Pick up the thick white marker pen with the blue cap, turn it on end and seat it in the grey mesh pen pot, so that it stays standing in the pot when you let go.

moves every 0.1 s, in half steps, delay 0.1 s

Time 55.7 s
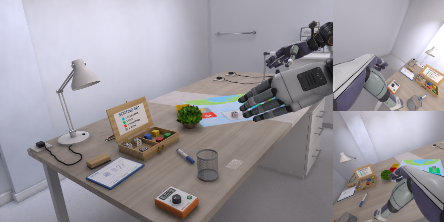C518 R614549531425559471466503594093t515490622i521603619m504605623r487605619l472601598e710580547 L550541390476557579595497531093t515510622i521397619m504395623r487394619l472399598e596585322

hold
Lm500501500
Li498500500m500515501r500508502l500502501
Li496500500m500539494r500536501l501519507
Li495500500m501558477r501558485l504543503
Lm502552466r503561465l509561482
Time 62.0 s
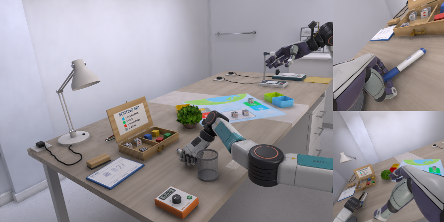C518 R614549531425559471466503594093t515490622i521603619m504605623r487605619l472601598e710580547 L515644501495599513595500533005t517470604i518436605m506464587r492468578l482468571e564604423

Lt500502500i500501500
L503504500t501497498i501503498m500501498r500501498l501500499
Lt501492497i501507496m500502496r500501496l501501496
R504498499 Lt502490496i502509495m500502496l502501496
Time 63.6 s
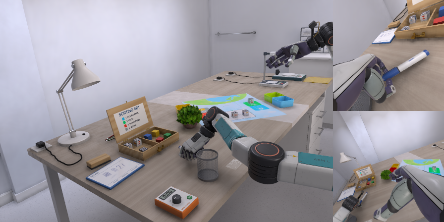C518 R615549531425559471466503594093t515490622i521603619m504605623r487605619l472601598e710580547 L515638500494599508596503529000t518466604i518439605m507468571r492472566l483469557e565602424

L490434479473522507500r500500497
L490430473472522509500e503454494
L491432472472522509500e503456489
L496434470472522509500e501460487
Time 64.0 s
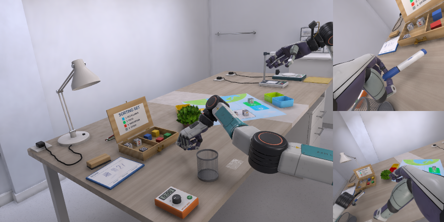C518 R614549531425559471466503594093t515490622i521603619m504605623r487605619l472601598e710580547 L512622494487598487599514509000t519465602i519442602m507467570r492472564l483469556e566591423

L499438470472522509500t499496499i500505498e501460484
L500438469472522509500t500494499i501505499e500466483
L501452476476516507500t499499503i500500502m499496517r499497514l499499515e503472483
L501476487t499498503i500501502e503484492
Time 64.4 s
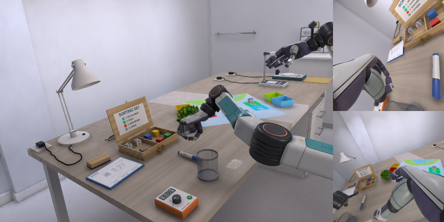C518 R614549531425559471466503594093t515490622i521603619m504605623r487605619l472601598e710580547 L511610488478593471598520492000t518460601i520447601m507467570r492472564l483469556e566585420

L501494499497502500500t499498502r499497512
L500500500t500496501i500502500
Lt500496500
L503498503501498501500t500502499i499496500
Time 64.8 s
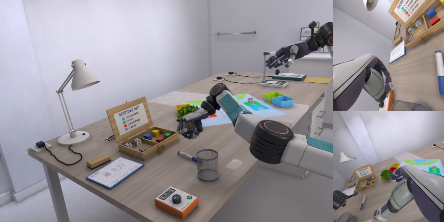C518 R614549531425559471466503594093t515490622i521603619m504605623r487605619l472601598e710580547 L511609487477592469597520489000t517459605i520446603m506464586r491468578l482468571e566583419

L507498513507490501500t500506500i499493501
L510500524514482503500t500510499i498490501
L514504531518476504500t500510500i498489502
L517508531521474504500t499511500i498490501
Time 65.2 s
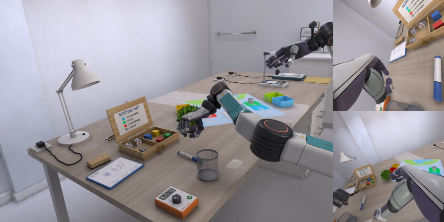C518 R614549531425559471466503594093t515490622i521603619m504605623r487605619l472601598e710580547 L513609491479594474598522500000t517465604i518438604m506463587r491468578l482468571e567583423

L516510527521472504500t500508501i499493501
L513514524520472506500
L513516521520472506500t501502500
L513518518521472504500t500501499
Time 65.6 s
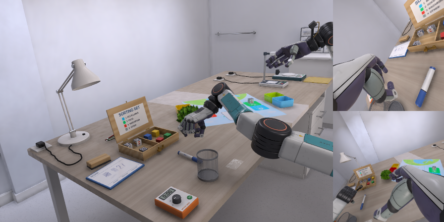C518 R614549531425559471466503594093t515490622i521603619m504605623r487605619l472601598e710580547 L516612497480597484594524524013t517475605i517430605m506463587r491468578l482468571e570586431

L511520514521472504500
L511522511521472504500
L510524510521472504500
L507524507520472506500
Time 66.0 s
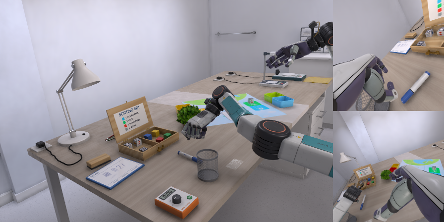C518 R614549531425559471466504594093t515490622i521603619m504605623r487605619l472601598e710580547 L519618501479598498584520551013t517475604i517430605m506463587r491468578l482468571e573590436

L510524504518472504500e506512511
L508524503521474504500e500510506
R501500499 L507526501521474504500
L507530501520474503500
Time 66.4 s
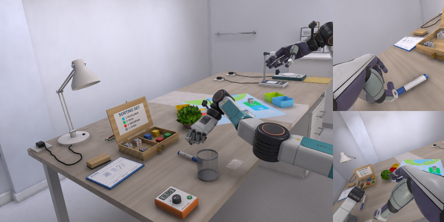C518 R614549531425559471466503594093t515490622i521603619m504605623r487605619l472601598e710580547 L520623502475596508571513570013t517475604i517430605m506463587r491468578l482468571e573594438

L510536501517476503500
L510542499511482503500
L507548493507492501500
R501498499 L507552493
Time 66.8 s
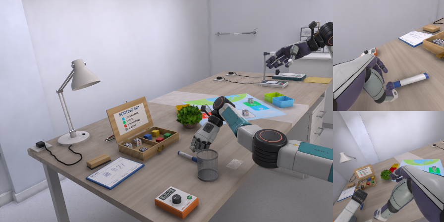C518 R614549531425559471466504594093t515490622i521603619m504605623r487605619l472601598e710580547 L522633502471595514561507579013t517475604i517430605m506463587r491468578l482468571e572600437

L507552490500500500500
R500498500 L507546490
L504532493
L503518497
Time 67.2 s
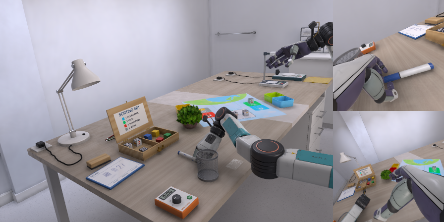C518 R614549531425559471466504594093t515490622i521603619m504605623r487605619l472601598e710580547 L523642501471595514561507579013t517475604i517430605m506463587r491468578l482468571e570605435

L501508499
hold
hold
L500504500t500498501i500503500
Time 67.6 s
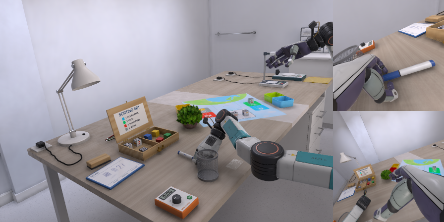C518 R614549531425559471466503594093t515490622i521603619m504605623r487605619l472601598e710580547 L523644501471595514561507579013t517475603i517430605m506464586r491468578l482468571e570607434

Lt500495500i500505499
hold
Lt500496500i501505499
Li501505499
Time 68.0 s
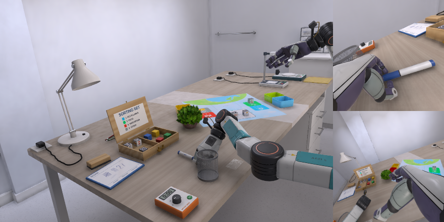C518 R614549531425559471466503594093t515490622i521603619m504605623r487605619l472601598e710580547 L523644501471595514561507579007t518471603i518434605m506464585r491468578l482468571e570607434

Lt500498501
L499504499t500498500i499500500
Lt500497500i500499500
Lt500496500
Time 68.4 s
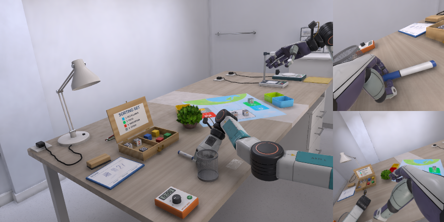C518 R614549531425559471466504594093t515490622i521603619m504605623r487605619l472601598e709580547 L523644501471595514561507579004t518469603i518437604m506464585r491468578l482468571e570607434

Lt500499500i501503499l501500500
L501504499t500496498i501508497m501501497r500501496l501500497
L499504499t500492496i502512494m501502496l502501496
R500500500 Lt500491496m501502496r500501496
